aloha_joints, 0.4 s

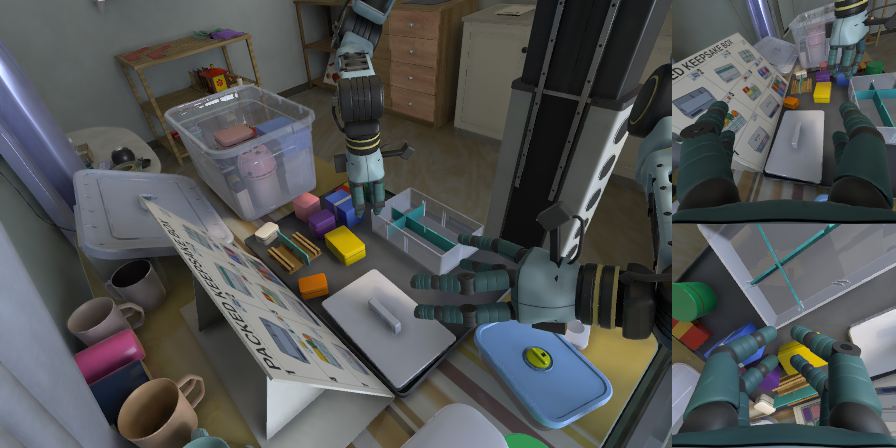R joints 15 33 -54 108 30 -92 -5, 338 -141 87, -2 -5 -100, 51 86 -5, 13, tips 19 -15 130, 19 15 131, -19 15 130, -19 -14 131. L joints -2 -8 25 91 -113 94 157, 431 131 177, 31 -91 -28, -93 -24 -28, 112, tips 19 66 131, 19 -66 131, -19 -66 131, -19 66 131. Torso joints 759. Base. Camera 688 308 513, -40 -66 -63, -79 60 -12
[-0.034, -0.146, 0.437, 1.583, -1.976, 1.647, 2.742, 1.00, 0.019, 0.066, 0.131, 0.019, -0.066, 0.131, -0.019, -0.066, 0.131, -0.019, 0.066, 0.131, 0.263, 0.575, -0.936, 1.879, 0.528, -1.612, -0.095, 0.12, 0.019, -0.015, 0.130, 0.019, 0.015, 0.131, -0.019, 0.015, 0.130, -0.019, -0.014, 0.131, 0.759, 0.000, 0.000, 0.000]

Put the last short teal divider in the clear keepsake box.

[-0.034, -0.146, 0.437, 1.583, -1.976, 1.647, 2.742, 1.00, 0.019, 0.066, 0.131, 0.019, -0.066, 0.131, -0.019, -0.066, 0.131, -0.019, 0.066, 0.131, 0.296, 0.522, -0.809, 1.724, 0.550, -1.589, 0.062, 0.12, 0.019, -0.014, 0.130, 0.019, 0.014, 0.131, -0.019, 0.015, 0.130, -0.019, -0.015, 0.131, 0.759, 0.000, 0.000, 0.000]
